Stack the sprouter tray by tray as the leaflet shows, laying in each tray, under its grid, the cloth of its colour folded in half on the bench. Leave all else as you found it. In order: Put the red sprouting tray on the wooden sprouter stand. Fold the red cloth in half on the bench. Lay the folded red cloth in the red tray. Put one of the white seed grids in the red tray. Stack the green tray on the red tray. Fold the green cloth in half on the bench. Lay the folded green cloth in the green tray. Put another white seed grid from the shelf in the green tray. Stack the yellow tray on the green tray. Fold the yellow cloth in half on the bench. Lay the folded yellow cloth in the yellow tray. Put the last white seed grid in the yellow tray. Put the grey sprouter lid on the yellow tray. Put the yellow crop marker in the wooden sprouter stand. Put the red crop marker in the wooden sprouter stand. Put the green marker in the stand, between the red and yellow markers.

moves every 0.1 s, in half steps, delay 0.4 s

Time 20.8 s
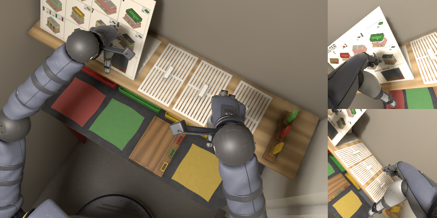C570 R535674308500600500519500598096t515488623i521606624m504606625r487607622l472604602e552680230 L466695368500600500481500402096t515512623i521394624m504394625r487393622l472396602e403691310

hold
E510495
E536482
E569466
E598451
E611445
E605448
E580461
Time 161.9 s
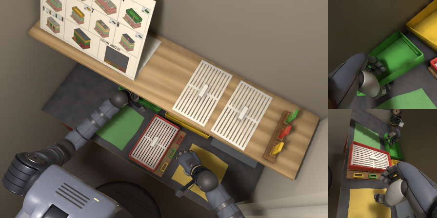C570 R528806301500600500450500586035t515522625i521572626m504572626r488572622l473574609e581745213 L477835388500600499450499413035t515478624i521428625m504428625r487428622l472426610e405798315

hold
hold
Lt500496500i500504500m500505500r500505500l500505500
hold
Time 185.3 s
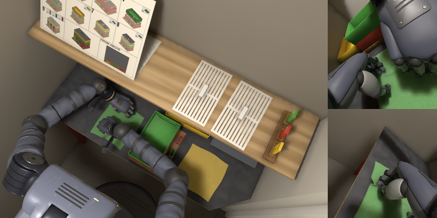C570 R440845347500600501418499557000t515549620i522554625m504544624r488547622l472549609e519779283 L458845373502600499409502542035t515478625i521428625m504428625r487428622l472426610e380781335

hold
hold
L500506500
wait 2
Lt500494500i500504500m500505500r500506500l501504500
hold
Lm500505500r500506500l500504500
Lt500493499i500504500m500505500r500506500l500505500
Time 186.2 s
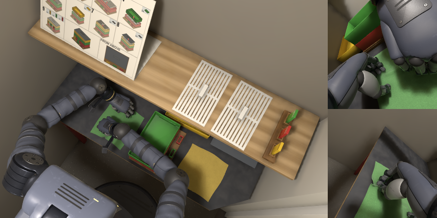C570 R440845347500600501418499557000t516549620i522554625m504544624r488547622l472549609e519779283 L458845373501600500409502542035t515478624i521428625m504428625r487428622l472426610e380781335

Lm500505500r500506500l500505500
Lt500498499i500504500m500505500r500506500l500506500
Li500504500m500505500r500506499l500506500
Lm500505500r500506499l500506500
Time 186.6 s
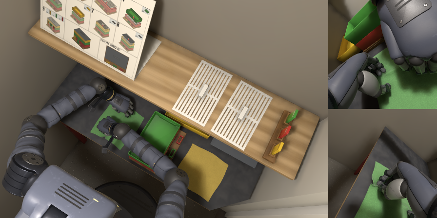C570 R440845347500600501418499557000t516549620i522554625m504544624r488547622l472549609e519779283 L457845373501600500409501542029t515476625i521432625m504433625r487434622l472430610e380781335

Lt500499500i500504500m500505500r500506500l500506500
Li500504500m500505500r500505500l500506499
Li500504500m500505500r500505500l500506499
Li500504500m500505500r500506500l500506500
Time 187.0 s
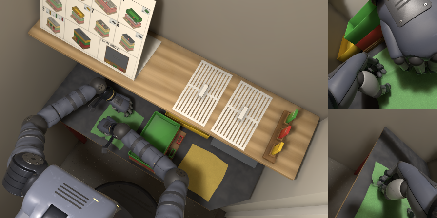C570 R440845347500600501418499557000t516549620i522554625m504544624r488547622l472549609e519779283 L458845373501600500409501542024t515477624i521437625m504439625r487442622l472437610e380781335

L501508497i500505500m500505500r500505500l500505500
Li500505500m500506500l500505500
Li500505500m500506500l501504500
Li500506500m500503500
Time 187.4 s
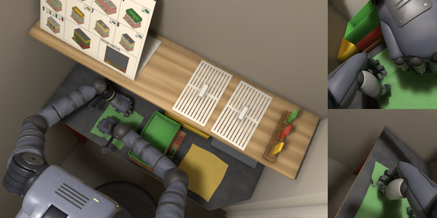C570 R440845347500600501418499557000t516549620i522554625m504544624r488547622l472549609e519779283 L458845373501600500409501542020t515477625i521441625m504445625r487448622l472445609e380781335

Li500506499m501500499
Li500506498
Lt500488499m500504499
Lt501481496i500505498m500506498
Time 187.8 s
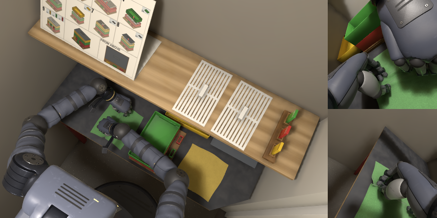C570 R440845347500600501418499557000t516549620i522554625m504544624r488547622l472549609e519779283 L458845372502600500409502542016t515478625i521445626m503449626r487452622l472450609e380781335

L500508500t502475493i499508497m500508497
Lt502475492i499508496m501506497
L502506499i499508497
hold
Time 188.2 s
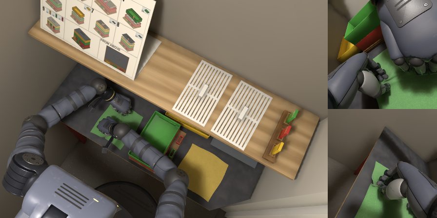C570 R440845347500600501418499557000t516549620i522554625m504544624r488547622l472549609e519779283 L458845373502600500409502542010t515476624i521452624m504450625r487453622l473451609e380781335

Li500509497
Lt502481494i500509496
hold
L502508499t502481493
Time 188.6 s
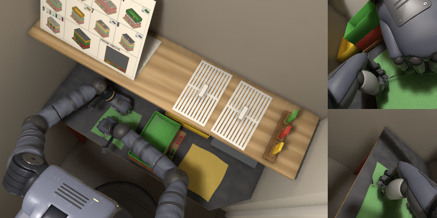C570 R440845347500600501418499557000t516549620i522554625m504544624r488547622l472549609e519779283 L458845373501600499409502542000t515466623i520454624m505456624r487453622l473451609e380781335

Lt502480493i498508496
L502508499
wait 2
L502506499
hold
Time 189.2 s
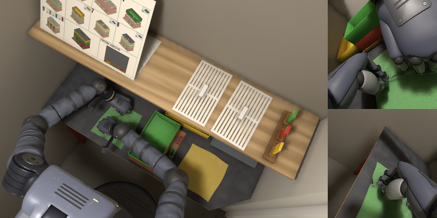C570 R440845347500600501418499557000t516549620i522554625m504544624r488547622l472549609e519779283 L458845373502600499409502542000t515465623i522457623m505456624r487453622l473451609e380781335

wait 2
R500490500 L500496500500502500500
R500478500 L500482500
R499464503 L498464504m500504498
R495454503497500499500 L495452503500500500500
R493448504 L491448505501500502500
R490446506 L490448506501502502500
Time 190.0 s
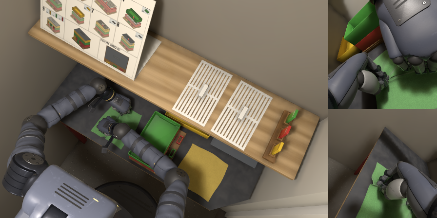C570 R440844347500600501418500557000t516549620i522554625m504544624r488547622l472549609e519778283 L458845372501600499409501542000t515464623i522457623m505455624r487453622l473451609e380781335

R489450509500498500500m501500498r500504500l501504500 L486448508
R484450509 L484450509
R483452510l500503500 L480452509498502501500
R479452512500498500500t500502500i498493498m500501500 L477454511
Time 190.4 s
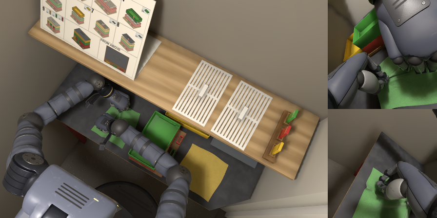C570 R439834348500600500418500557000t516549620i522554625m504544624r488547622l472549609e521775286 L456834373501600500409501543000t513463623i522458623m504454625r487453622l473451609e377778336

R478458513t499493502i499498499m499503501 L472458516500502500500
R474462515500498500500t499491502i499498499e481474523 L471462517500502500500
R475470512i500498499m499503501e484474521 L474470515500502500500
R483480510500498500500e488476516 L481480511500502500500
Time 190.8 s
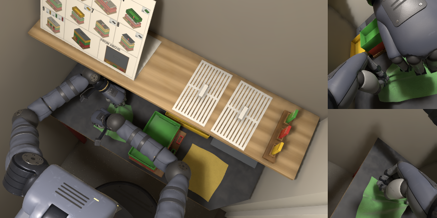C570 R436823350500600500417500556000t516550620i522555625m505546624r488551622l473553609e520771289 L452824375500600500410500544000t513462623i522458623m504454625r487453622l473451609e373774338

R491490505t499494502e493486508 L490490506
hold
hold
Rt499495502i500498501m500501501
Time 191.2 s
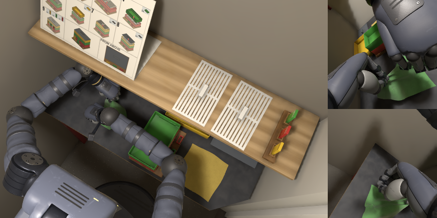C570 R431816353500600500416500555000t516546621i522556625m504547624r488551622l472553609e516766294 L447816379501600500411501545000t513462623i522458623m504454625r487453622l473451609e369770340

Rt499498502i500497501 Li498502498m500500498r500497500l500497500
Ll500496500
Rt500502500i499497499 Lt504484494i498504498
Ri499497499 Lt504487495i499506497
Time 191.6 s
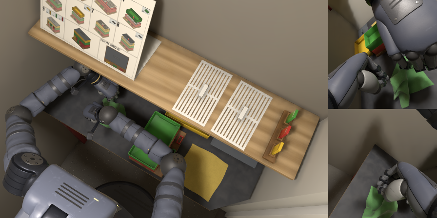C570 R430815353500600500416500554000t515542622i522554625m504549625r488551622l472553609e515764295 L446815379500600500411500545000t513462623i522458623m504455624r487453622l473451609e369769340

Rt502509497i499494497m501498498 Lt503497499i500502499m501500500e506512494
Rt502516494i499490496m501496498 Lt502505501i501499500m500498501e517530486
Rt503519492i499489495m501495497 Le526540480
Rt502509497i499494498m500498499 Li500499501e531542477
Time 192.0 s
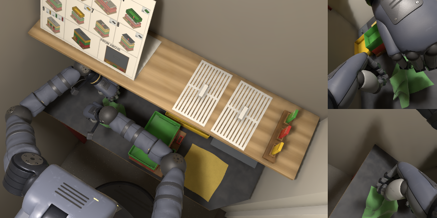C570 R430815353500600500416500554000t514540624i521551626m504550626r488551622l472553609e515764295 L446815379500600500411500545000t513459622i521452624m504452624r487450622l473447609e369769340

Rt501499500i500498500m499500500 Lt501500500e534542478
Rm499500500 Lt501491497i499505498m501502499e536538479
Rm500499500 Lt502484494i499510496m501505498
Rt500501499m501500500 Lt502484494i499510496
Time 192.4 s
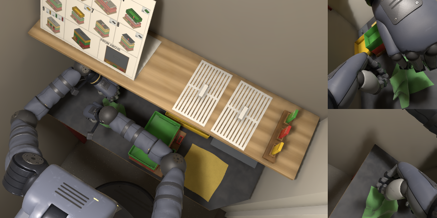C570 R430815353500600499416500554000t514544623i522550625m504549625r488551622l472553609e515765295 L446815379501600500411501545000t514463623i522451625m504451625r487450622l473447609e372774337

Lt502493498i499505498m500502499
Lt500503501i499500499m500499500
Lt500505501i499499500
R502500499t501502500 Lr500499500
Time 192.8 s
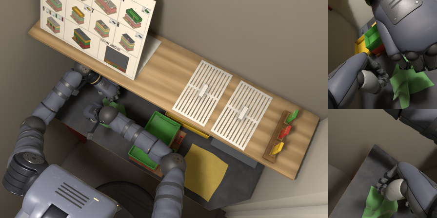C570 R430815353500600500416500554000t514541623i522551626m503549625r488551622l472553609e515764295 L446816379501600500411501545000t514460622i521452625m504452624r487450622l473447609e378781333

R514502496t501497501i500504501m499505501r499505500l499505501 L495500503500494500500t500506501i500495501m500494501r500494501l499495501
R531504494500498500500t501488501i501514501m499515501r499515501l499512501 L487500505500488500500t500512502i500484502m499483502r500485501l499487501
R550508490500496500500t501480501i500520501m500520501r500519500l500520500 L479504508500480500500t500517501i500477501m500479501r500482500l499480500
R562514487500494500500t500482500i499519500m500514499r501514500l500515500 L474508508500472500500t501515501i500482500m500485499r501486500l500485500e479510475
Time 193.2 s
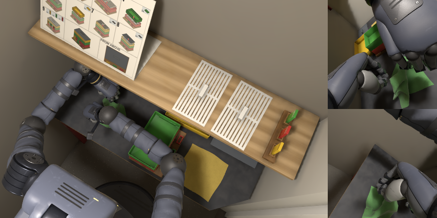C570 R430815353500600499416500554000t514540623i522550626m504550625r488551622l472553609e515764295 L446816379500600500411500545000t514462622i521450625m504451624r487450622l473447609e378781333

R562516487500494500500i499513499m500513500r501509499l500509500 L474510508500468500500t501509500i500488498m500488499r501490499l501492499
R554518490500494500500t500495500r500507499l501507499 L477510504500468500500i500495499r500493500l501493499
R541518495500496500500i500503499m500505500 L476512502501468502500
R532520500500498500500r500503500 L478516499500468500500r500497500
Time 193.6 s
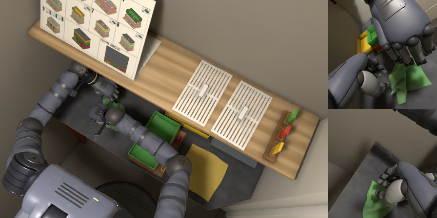C570 R438816352500600500415500553023t515527624i522565627m504565626r487566622l471568610e521765293 L442816381500600500406500535027t514475624i521433627m504434626r487434622l472432610e376781332

R528520505500498500500 L478520494500468500500l500499500
R527522510500498500500 L480522489500468500500
R524522514500498500500 L480524486500468500500
R522524515500498500500 L483526482500466500500
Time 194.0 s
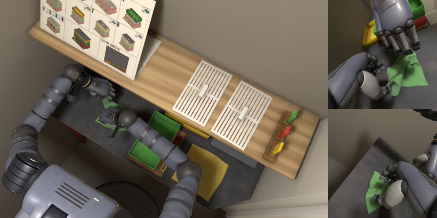C570 R448820350500600500413500549040t515519624i521574626m504574625r488575621l472577609e530767289 L437819382500600500401500511041t515481624i521426625m504425625r487426622l473423609e370783325

R517524513500498500500 L485526481501468502500
R511524512500498500500 L488524479501468502500
R508526509500498500500 L491524477502468499500
R507528508 L491524477502468499500
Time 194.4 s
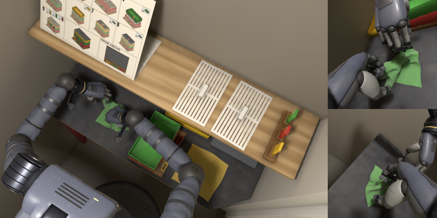C570 R454825352500600500412500548041t515519624i521574625m504574625r488575622l472577609e532768287 L433824379500600500401500487041t515481624i521426625m504425625r488425622l472423609e365786317

R504530507 L493524476500468500500
R504530507501500502500 L495522475499468498500e510522441
R503526505 L496520477501474497500
R501520502 L496514481502482499500
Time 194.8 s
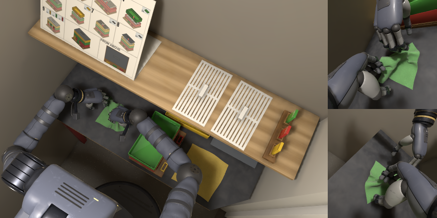C570 R456831355500600500412500547041t515519624i521574625m504574625r488575622l472577609e530770287 L430829375500600500407501463041t515481624i521426625m504425625r488425622l472423609e362789306

R500512500 L498508489501490502500
hold
hold
hold
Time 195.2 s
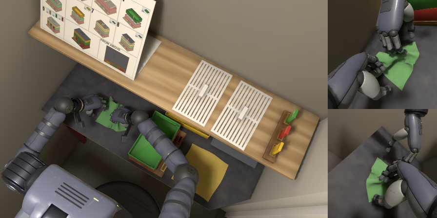C570 R457837356499600500412499547041t515519624i521574625m504574625r488575622l472577609e527772286 L429833370502600501417502445041t515481624i521426625m504425625r488425622l472423609e364793294

hold
hold
R500504504
R498512508
R498522508
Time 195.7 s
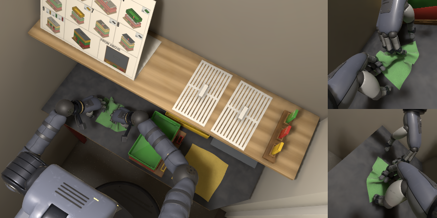C570 R457838356499600500412499547041t515519624i521574625m504574625r488575622l472577609e527773286 L429834369501600501418501442041t515481624i521426625m504425625r488425622l472423609e364794291

R499528505
R499524503
R498518501
R500510500
hold
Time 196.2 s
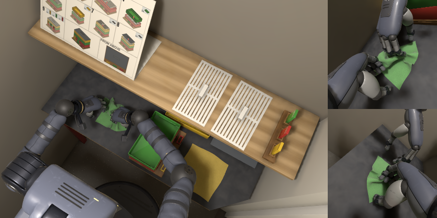C570 R457840358499600500412499547041t515519624i521574625m504574625r488575622l472577609e524773286 L429834369501600501418501442041t515481624i521426625m504425625r488425622l472423609e364794291

hold
hold
hold
R500502500
